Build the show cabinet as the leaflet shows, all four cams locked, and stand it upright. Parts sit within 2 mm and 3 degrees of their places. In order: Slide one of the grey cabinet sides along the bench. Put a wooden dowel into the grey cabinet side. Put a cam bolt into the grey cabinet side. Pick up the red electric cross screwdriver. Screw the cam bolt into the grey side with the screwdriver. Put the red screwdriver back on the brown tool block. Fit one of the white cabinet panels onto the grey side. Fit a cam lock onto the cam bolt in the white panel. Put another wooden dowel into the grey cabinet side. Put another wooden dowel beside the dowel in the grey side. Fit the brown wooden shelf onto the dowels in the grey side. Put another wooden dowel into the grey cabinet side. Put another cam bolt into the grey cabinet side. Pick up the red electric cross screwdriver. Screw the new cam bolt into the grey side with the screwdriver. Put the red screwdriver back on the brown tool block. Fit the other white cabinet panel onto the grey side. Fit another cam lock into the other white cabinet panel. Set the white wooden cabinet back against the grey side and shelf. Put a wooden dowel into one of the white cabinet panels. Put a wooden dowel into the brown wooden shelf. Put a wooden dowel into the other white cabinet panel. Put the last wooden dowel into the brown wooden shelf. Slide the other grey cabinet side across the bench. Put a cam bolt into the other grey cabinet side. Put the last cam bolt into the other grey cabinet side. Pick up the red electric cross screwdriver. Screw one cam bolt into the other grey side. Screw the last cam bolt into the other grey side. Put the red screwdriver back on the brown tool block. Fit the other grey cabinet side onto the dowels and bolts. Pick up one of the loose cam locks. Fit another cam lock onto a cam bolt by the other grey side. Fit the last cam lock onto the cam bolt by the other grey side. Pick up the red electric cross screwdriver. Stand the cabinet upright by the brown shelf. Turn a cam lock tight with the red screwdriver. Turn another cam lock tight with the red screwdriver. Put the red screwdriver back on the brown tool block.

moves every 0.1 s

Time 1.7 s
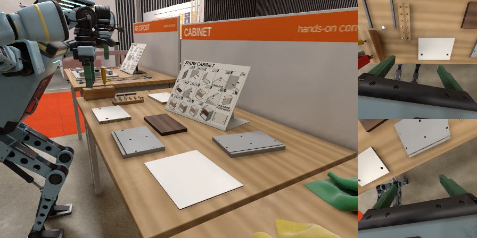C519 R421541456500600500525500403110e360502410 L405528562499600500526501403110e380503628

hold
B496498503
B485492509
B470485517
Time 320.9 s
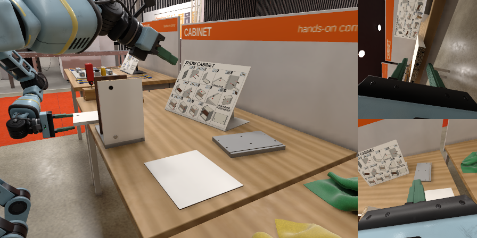C519 R497517413573551546554500416000e420500320 L378594503589501546499600499051e315557545

L522500511e494502500
L521500511e494500502
L517500509e495499502
L512500506e496500501
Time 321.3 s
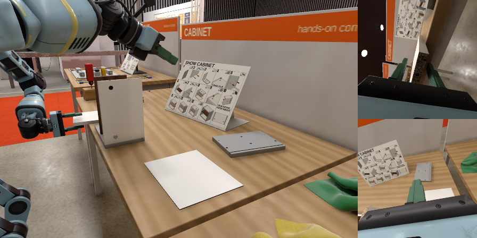C519 R497517413573551546554500416000e420500320 L386594507588500547500600500051e313557545

L506500503
hold
hold
hold
L500500500500500500460
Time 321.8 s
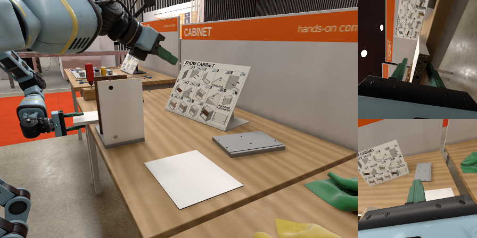C519 R497517413573551546554500416000e420501320 L387595508589500546500600500051e312557545

L500500500500500500460
L500500500500500500460
hold
hold
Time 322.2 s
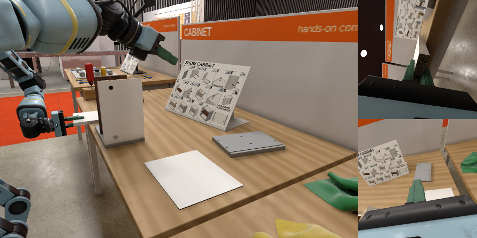C519 R497517413573551546554500416000e420501320 L387595508589500546500600500016e312557545

hold
L500499500501500499500
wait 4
L500498500
hold
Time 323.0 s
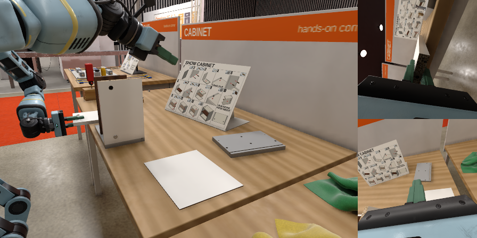C519 R497517413573551546554500416000e420501320 L387594508589500546500600500016e312557545

hold
hold
R494502497499497502500 L499494499
R487505493498493504500 L497489498
R475509485496488506500 L495481498
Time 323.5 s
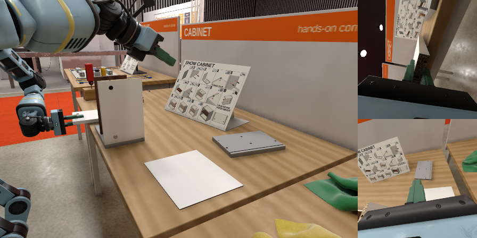C519 R495518412570553548556500417000e418500318 L387593508589500546500600500016e312557546

R465514479495483509500 L495474498500499500500
R458516476496479510500 L503469501496498503500
R455517475497477509500 L512468506492496507500e507487511
R454516474498477507500 L523468513488494511500e514483512
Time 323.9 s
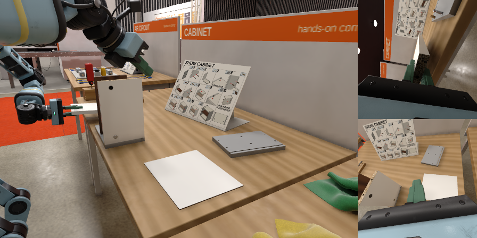C519 R478524401546564561578504437000e404494308 L388581508586510549493599492016e311552550

R454515474500478505500 L531468517485492513500e519482511
R456514474501480502500 L532467518484492514500e523482509
R457514474501481499500 L530466515483492514500e527483506
R460513475500482497500 L524466512482492515500e529483503
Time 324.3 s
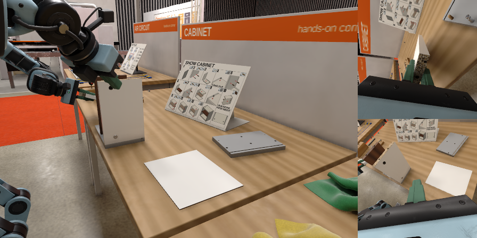C519 R459530390525565572593506463000e387488300 L401567516574543552473590465016e321545554

R464512477500484496500 L519465509482491516500
R471510482500487496500 L514463507481491518500
R481507487499491497500e482503496 L510460504480490519500e537481494
R490504493499495498500 L504462500481491517500e534464503
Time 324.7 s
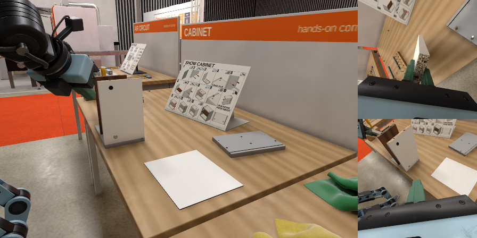C519 R447534381515564575598500481000e376488297 L407552519550576542458564435016e336537553

L499468497484493514500e525452512
R499500500500500500500 L495472497487493512500e516451513
L490471495486492513500e512453510
L485465492483491516500e509452509
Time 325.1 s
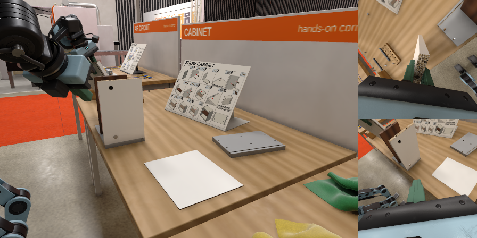C519 R446535381514564575598499482000e375488297 L406540518531591528455540420016e344517557

L485464488481489517500e508456505
L492469485482485515500e510464500
L505481482486480511500e513470495
L522499480492474506500e517473490
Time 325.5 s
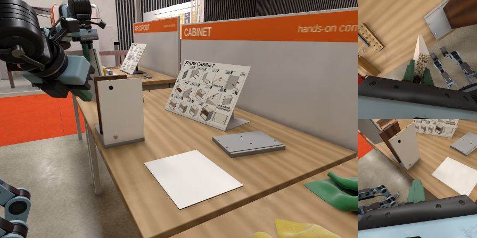C519 R446535381514565575598499482000e375488297 L402526511503600503470503405016e349502558

L536511479496470501500e521473484
L543519478498467500500e524474479
L544520478499467499500e527478474
L543519480500468499500e529491470
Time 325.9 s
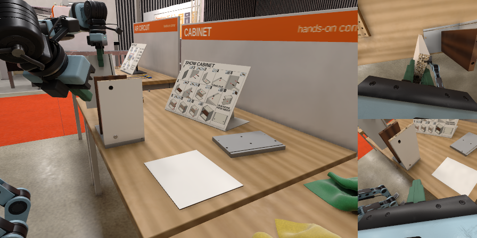C519 R446535381514565575598499482000e375488297 L419532501501600499516499401016e359491549

L537516483500472499500e526501471
L527512488500480500500e519503477
L516507493500488499500e511502486
Le504502495
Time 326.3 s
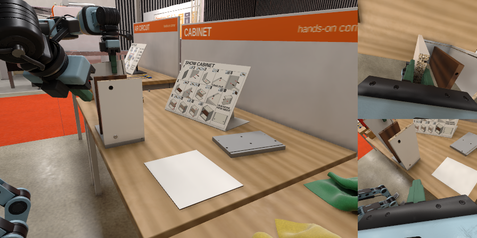C519 R447535381514565575598499482000e375488297 L431537496501600500544499410016e367492540

L501501500500498500500
hold
L500500500499500501500
L500499500
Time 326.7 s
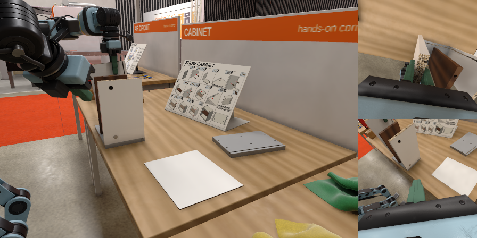C519 R446535381514565575598499482000e375488297 L432538496502600500547499412016e367492539

hold
hold
L500499500500500501500
hold
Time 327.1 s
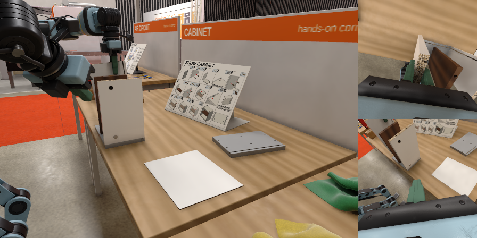C519 R446535381514565575598499482000e375488297 L432538496501600499547499412016e368492539

L498503497499500504500
L496508495497500508500
L497507495497500507500
hold
